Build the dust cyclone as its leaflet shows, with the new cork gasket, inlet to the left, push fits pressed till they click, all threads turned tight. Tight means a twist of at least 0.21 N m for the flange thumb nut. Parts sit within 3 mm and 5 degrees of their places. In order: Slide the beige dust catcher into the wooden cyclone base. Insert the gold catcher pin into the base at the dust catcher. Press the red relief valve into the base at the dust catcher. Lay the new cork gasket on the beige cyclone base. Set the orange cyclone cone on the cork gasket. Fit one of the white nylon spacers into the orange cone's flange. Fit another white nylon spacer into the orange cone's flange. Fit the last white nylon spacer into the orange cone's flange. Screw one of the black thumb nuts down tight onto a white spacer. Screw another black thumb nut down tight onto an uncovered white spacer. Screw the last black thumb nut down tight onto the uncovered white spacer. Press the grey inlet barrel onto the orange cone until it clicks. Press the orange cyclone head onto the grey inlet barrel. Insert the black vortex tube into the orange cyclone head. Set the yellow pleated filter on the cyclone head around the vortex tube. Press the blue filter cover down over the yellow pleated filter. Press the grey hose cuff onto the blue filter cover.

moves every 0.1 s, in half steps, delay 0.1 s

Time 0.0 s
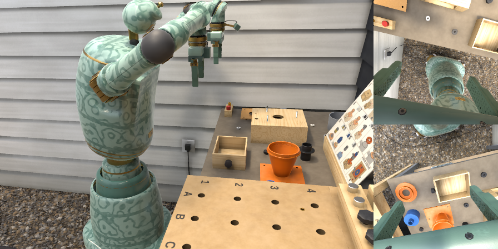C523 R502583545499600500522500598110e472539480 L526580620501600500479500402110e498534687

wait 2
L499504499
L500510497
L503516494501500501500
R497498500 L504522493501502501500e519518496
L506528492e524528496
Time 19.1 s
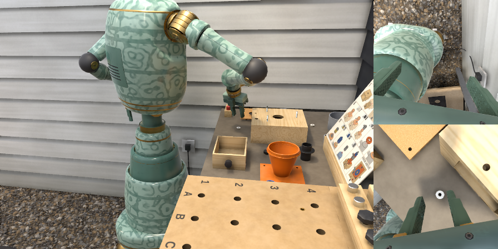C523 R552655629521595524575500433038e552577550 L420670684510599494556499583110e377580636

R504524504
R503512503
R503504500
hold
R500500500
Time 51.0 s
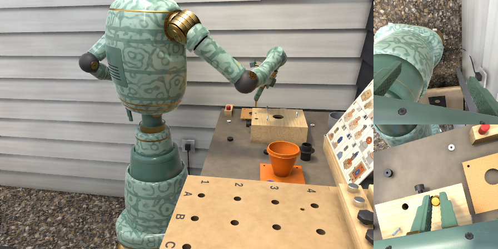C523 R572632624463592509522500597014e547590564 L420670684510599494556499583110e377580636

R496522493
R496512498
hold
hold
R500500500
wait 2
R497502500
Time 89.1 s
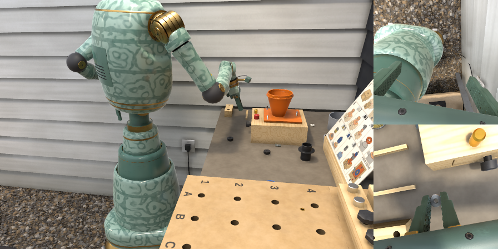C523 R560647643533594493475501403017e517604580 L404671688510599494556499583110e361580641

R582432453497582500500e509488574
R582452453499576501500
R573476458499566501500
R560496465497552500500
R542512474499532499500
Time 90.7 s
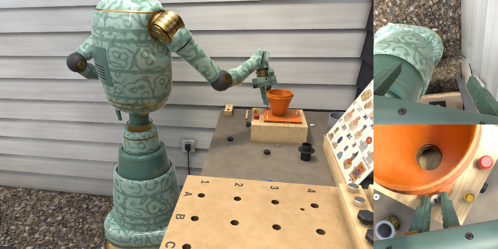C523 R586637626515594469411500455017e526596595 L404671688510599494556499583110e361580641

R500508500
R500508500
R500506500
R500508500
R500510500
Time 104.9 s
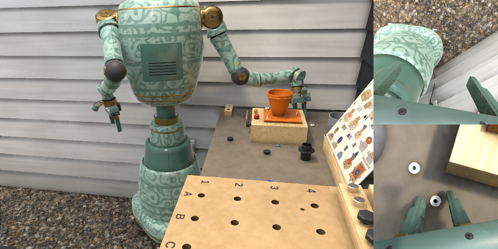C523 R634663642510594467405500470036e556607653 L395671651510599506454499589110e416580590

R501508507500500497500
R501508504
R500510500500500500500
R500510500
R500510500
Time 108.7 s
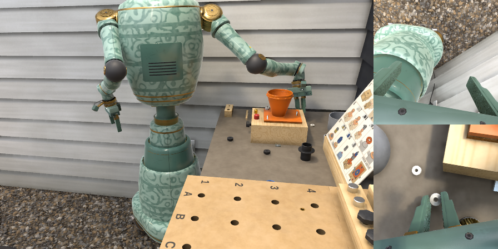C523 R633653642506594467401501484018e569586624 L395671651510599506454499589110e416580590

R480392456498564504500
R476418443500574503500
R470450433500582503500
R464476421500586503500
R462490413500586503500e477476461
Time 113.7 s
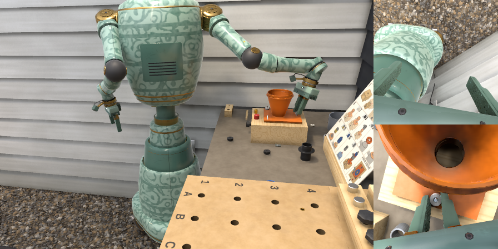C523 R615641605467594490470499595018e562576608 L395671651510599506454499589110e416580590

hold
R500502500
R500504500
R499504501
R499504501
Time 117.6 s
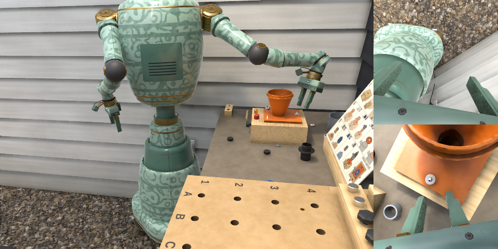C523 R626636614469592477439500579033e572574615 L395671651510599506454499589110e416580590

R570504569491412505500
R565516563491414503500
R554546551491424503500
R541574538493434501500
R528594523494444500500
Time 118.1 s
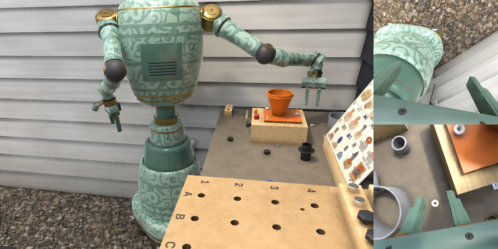C523 R641642628488589455403499524037e580576628 L395671651510599506454499589110e416580590

R514598509496454498500
R506578497497472497500
R502552490500488497500
R500530489
R499516493
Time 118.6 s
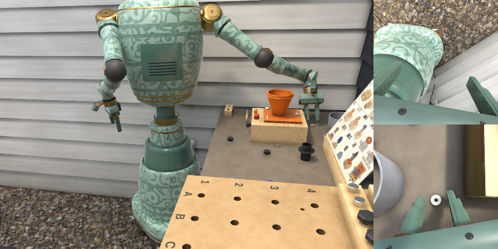C523 R644661628501587451400499496037e580583637 L395671651510599506454499589110e416580590

R500508497
hold
hold
hold
hold
R500502503
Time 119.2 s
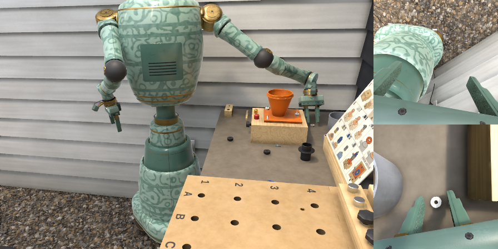C523 R644663628502587451400500496037e580583638 L395671651510599506454499589110e416580590

R501506504
R501508504
R501508504
R501508501
R500508500
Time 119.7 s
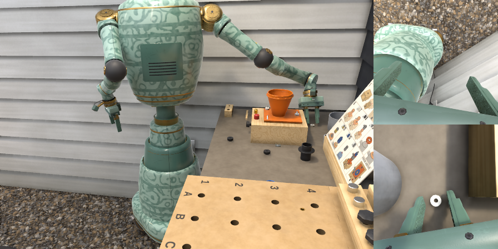C523 R644665628502587451400500496037e581584640 L395671651510599506454499589110e416580590

R500508500
R501508501
R500508500
R499508501
R499508501
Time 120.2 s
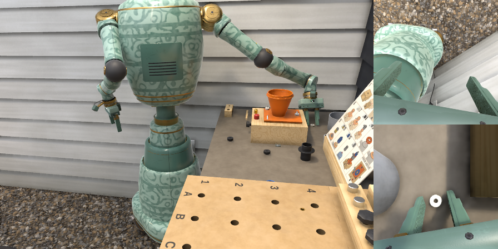C523 R645667628502587451400500496037e581584643 L395671651510599506454499589110e416580590

R500500500
hold
hold
hold
hold
hold
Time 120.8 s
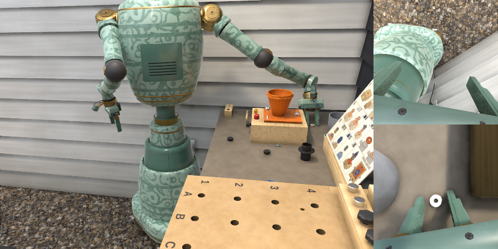C523 R645667628502587451400500496037e581584643 L395671651510599506454499589110e416580590

R499500501500500500463
hold
R499500499
hold
hold
hold
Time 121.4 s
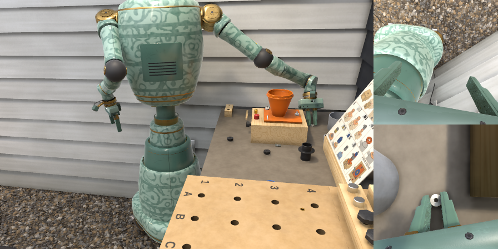C523 R645667628502587451400500496017e581584643 L395671651510599506454499589110e416580590

R500476500
R500448500
R500420497
R499404496500500500500
R502394496
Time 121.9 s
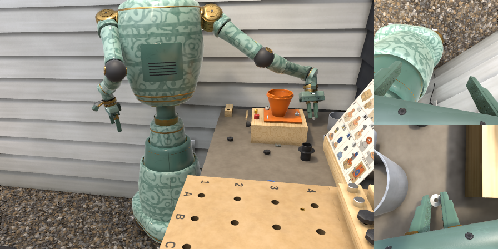C523 R644652628503588452400501495017e579580630 L395671651510599506454499589110e416580590

R502392496
R501400499
R500414500
R500432500e496488487
R500452497e494508500
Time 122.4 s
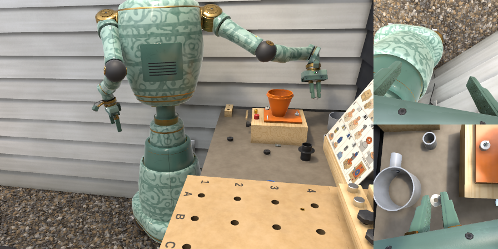C523 R644628628502588452400500496017e579572622 L395671651510599506454499589110e416580590

R500474497
hold
R501498501500498500500
hold
hold
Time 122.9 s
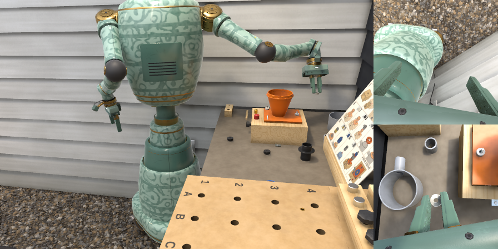C523 R644625628502588452400500495017e578573622 L395671651510599506454499589110e416580590

B500500499
B498500493
B493500480
B489500466
B485500453
B481501441
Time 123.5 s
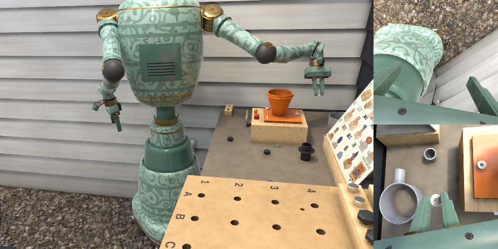C523 R643625616500588452400500501017e577573613 L396671652510599506459499591110e413580590

B479501433
B477501428
B476502426
B476502425
B478501429
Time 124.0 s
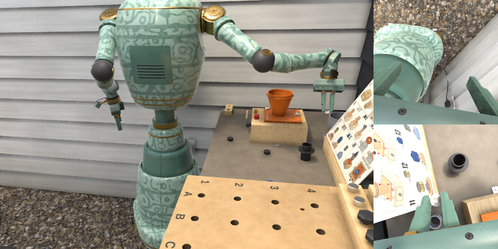C523 R630625561488588454403500525017e565573575 L399671657511599503483499598110e401580593

B480501437
B483501447
B486500459
B491500473
B496500486
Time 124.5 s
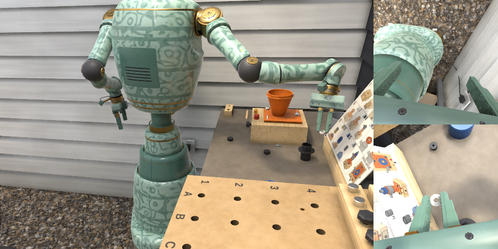C523 R608625516478588457411500545017e547573544 L403671660512599501504499600110e391580597

B497499491
B495497483
B492495469
B488493456
B485491445
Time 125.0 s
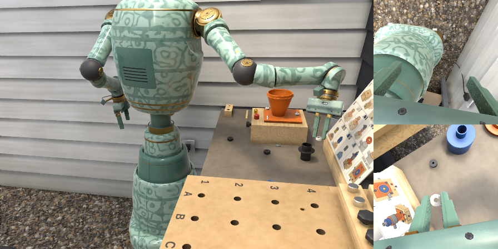C523 R599625502475588459415500552017e541573534 L406671661512599500512499599110e389580599

B483490436
B480490428
B479490426
B479489425
B481489429
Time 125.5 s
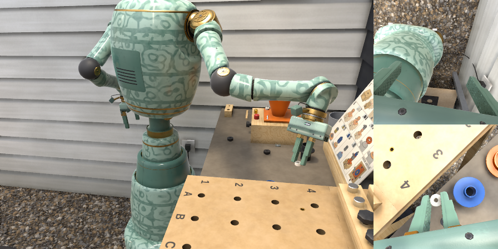C523 R566625461466588466430500571017e517573506 L416671661511599497535499594110e385580605

B482490434
B484492444
B487493455
B491495468
R501498501499500501500 B496497482
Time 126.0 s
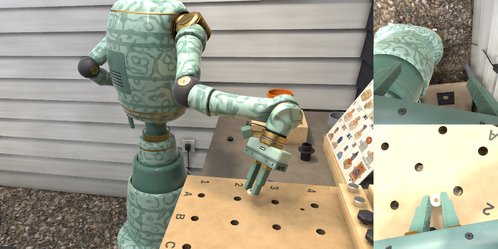C523 R525625428459588475448500586017e487573483 L426671659510599494556499583110e383580612

hold
hold
hold
hold
R513500523500486500500
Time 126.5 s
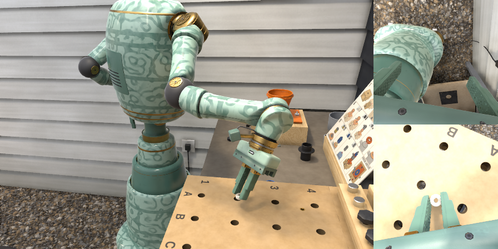C523 R521625426458587476450500587017e486573483 L427671658510599494558499581110e383580612

R530498549500472500500
R543496575500458500500
R554498592500448500500
R561500602500442500500
R565500607501440501500e493514510
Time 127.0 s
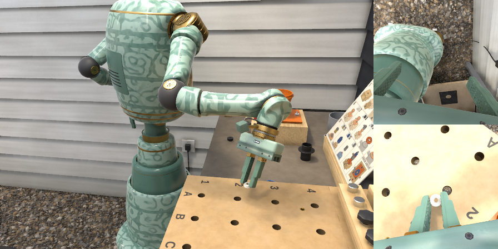C523 R532625444469587462423501564017e479576485 L427671658510599494558499582110e383580612

R565500607503440500500
R566500608503440500500
R565500610500438500500
R565498610500440500500e528510501
R567498612501440499500
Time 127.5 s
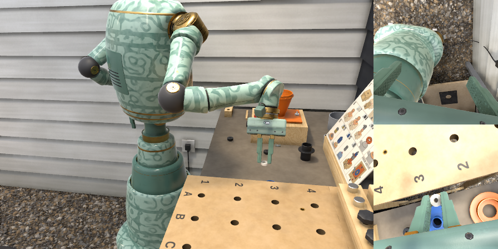C523 R549625472493587451401500514017e483578486 L427671659510599494558499582110e383580612

R566500614501438499500
R560502616503438500500
R554502619503438500500
R547502623501436499500e557506502
R540504627501436499500e559506505
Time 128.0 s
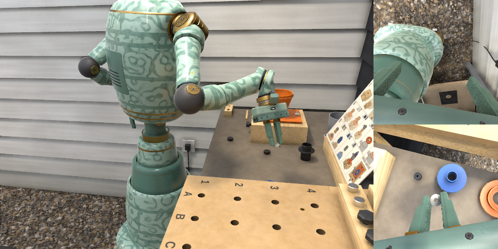C523 R564626499517587454406500465017e494578485 L427671659510599494558499582110e383580612

R531504627501438499500e563504509
R526506630501436499500e569500512
R520508632503436500500e570506519
R516508633503436500500e568516529
R516506633503436500500e561526539
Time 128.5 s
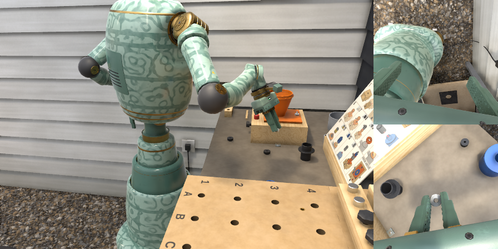C523 R572628536541587473445499416017e515581490 L427671659510599494558499582110e383580612

R513506633503436500500e554534548
R513508633503436500500e548538557
R511508635501436499500e543540561
R511506635501438499500e542536565
R510506633501438499500e540532566
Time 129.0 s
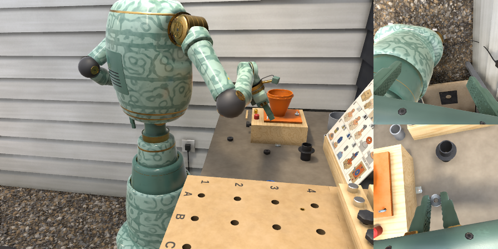C523 R576630571548587499500499400017e528592506 L427671659510599494558499582110e383580612

R508506619503442500500e536524559
R507508601503450500500e531516550
R511516567503468500500e519510535
R515522533501486499500
R511520514
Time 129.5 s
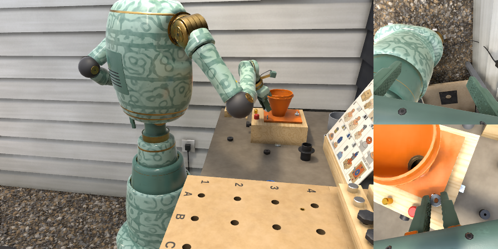C523 R579633595545588518538500408017e535596517 L428671659510599494558499582110e383580612

R507510504
R504504502
hold
R500500500
hold
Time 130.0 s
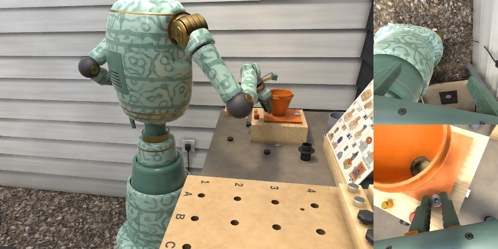C523 R580636597545587519540500408017e535597518 L427671659510599494558499582110e383580612

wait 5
R499500499
R499504499
R497506500
R499508501
R499508501
R499508501
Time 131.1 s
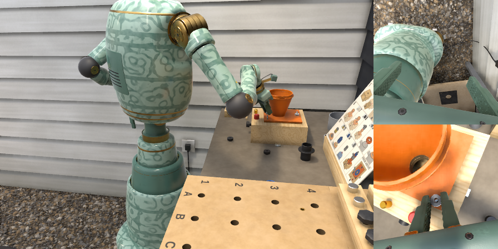C523 R580638597545587519540500408017e534597518 L427671659510599494558499582110e383580612

R499508499
R500506500
R500506500
R500508500
R500510500
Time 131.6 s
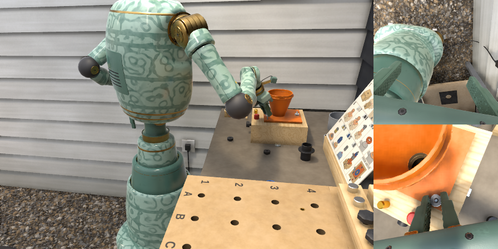C523 R580639597545587519540500408017e534597518 L427671659510599494558499582110e383580612

R500512500
R500512500
R500510500
R500510500
R499510499
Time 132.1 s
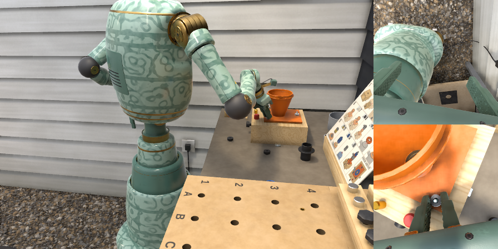C523 R580642597545587519540500408017e533598518 L427671659510599494558499582110e383580612

R500508500
R500504500
R500500500
hold
hold
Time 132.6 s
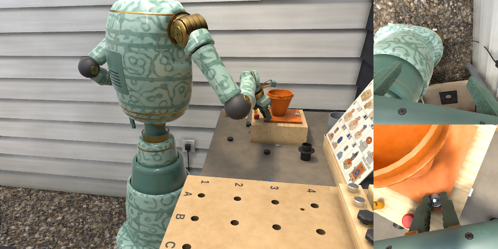C523 R580644597545587519540500408017e533598518 L427671659510599494558499582110e383580612

hold
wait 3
R500500500500500500512
hold
hold
hold
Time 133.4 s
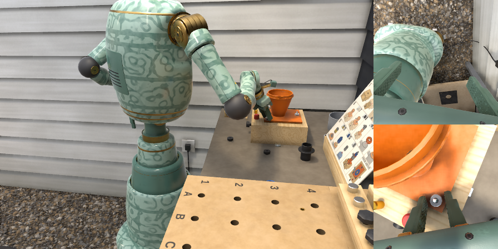C523 R580644597545587519540500408029e533598518 L427671659510599494558499582110e383580612

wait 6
R489480494
R478460485
R473462454500502503500
R475482424498506504506
R480518409498508504500
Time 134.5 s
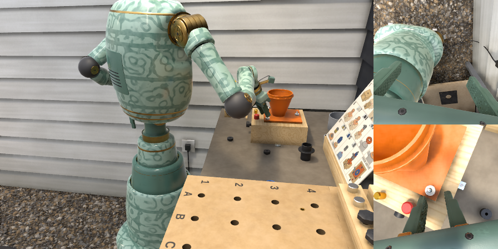C523 R575637590544588519539500408029e533595513 L427671659510599494558499582110e383580612

R484550410497508506512
R487568413497508506500
R488572418497508506504e473464454
R491570426498508504500
R493562440498506504500
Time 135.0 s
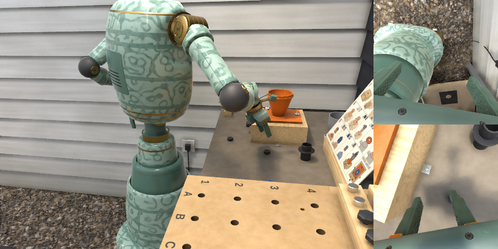C523 R571652567541590514532500405045e527582495 L427671659510599494558499582110e383580612

R500546467
R506534489
R508522500
R504512502
hold
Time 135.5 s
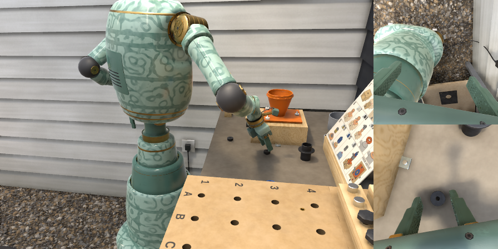C523 R572662561540591513531500405045e524582494 L427671659510599494558499582110e383580612

hold
hold
R501502499
R500506497
R499508499500502500500
R499510499
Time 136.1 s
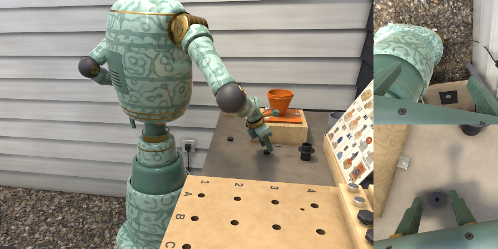C523 R572663561540591513530500405045e524582494 L427671659510599494558499582110e383580612

R499510499
R499510499
R500510500
R500510500
R500510500
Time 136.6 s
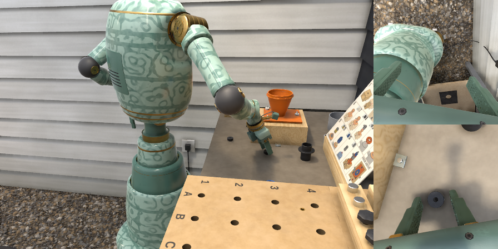C523 R572666561540591513530500405045e523584495 L427671659510599494558499582110e383580612

R500510500
R500510500
R500510500
R500508500
R500508500
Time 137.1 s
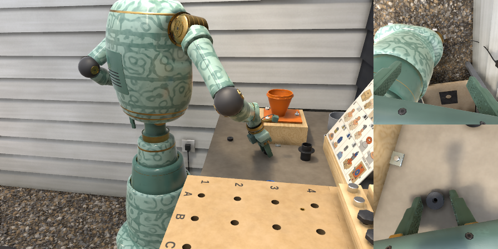C523 R572669561540591513530500405045e523586496 L427671659510599494558499582110e383580612

R500500500
hold
hold
hold
hold
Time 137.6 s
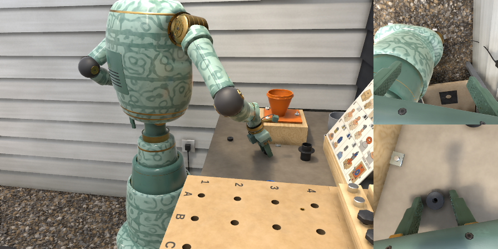C523 R572669561540591513530500405045e523586496 L427671659510599494558499582110e383580612

hold
R500500500500500500460
R500500500500500500460
R499500501501500499469
hold
R500500500500500500500
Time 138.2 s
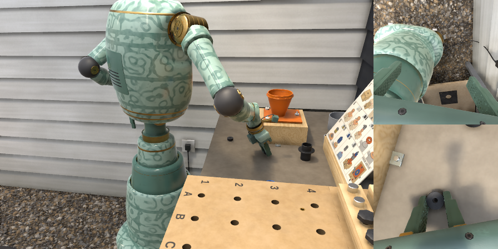C523 R572669561541590513530500405026e522586496 L427671659510599494558499582110e383580612

hold
hold
R497474503500502500500
R491446511500504500500
R482424531500512500500
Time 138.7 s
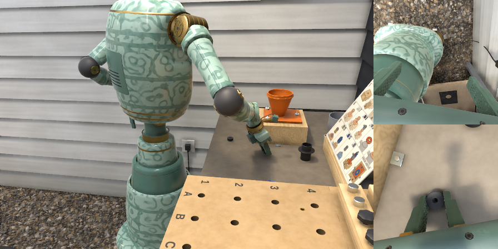C523 R571665561541591512529500404026e523584495 L427671659510599494558499582110e383580612

R475412546500520500500
R469404554500522500500e491540531
R466404557499522501500e489558549
R469404557499524501500e488574572
R471408560499524501500e484586600
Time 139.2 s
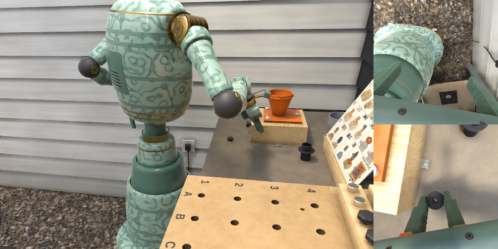C523 R565644573542591506514500401026e522590500 L427671659510599494558499582110e383580612

R478420573499526499500e474598642
R489436587499528499500e455600688
R504460601500528500500e437580713
R516480611500528500500e438546712
R529496613499528499500e471510676
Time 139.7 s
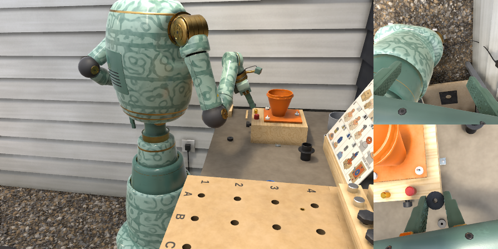C523 R561626593541591496490500401026e513614540 L427671659510599494558499582110e383580612

R542506606499528499500e507486636
R559516595501528499500e544472596
R572522586501526499500
R574526573501524499500
R567526560503522500500
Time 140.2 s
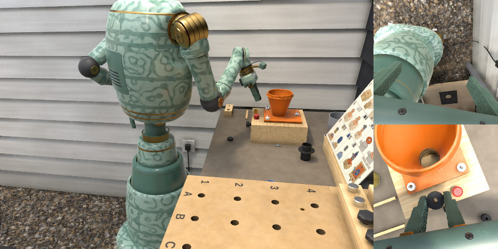C523 R575629619539591483464498407026e517610575 L427671659510599494558499582110e383580612

R548526537504514499500
R528526515
R514520500
R507512499
R503506500
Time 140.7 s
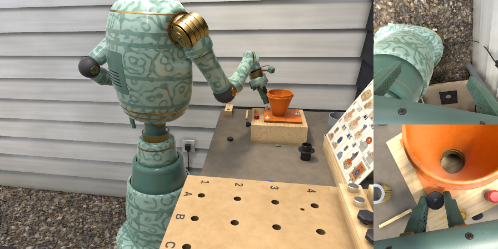C523 R586636627538590480454500411026e529604578 L427671659510599494558499582110e383580612

hold
hold
hold
R500504500
R499508501
R499508501
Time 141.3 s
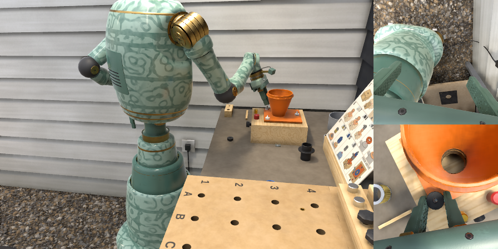C523 R586637627538591480454500411026e530604577 L427671659510599494558499582110e383580612

R499508499
R499508499
R500508500
R501506501
R500508500
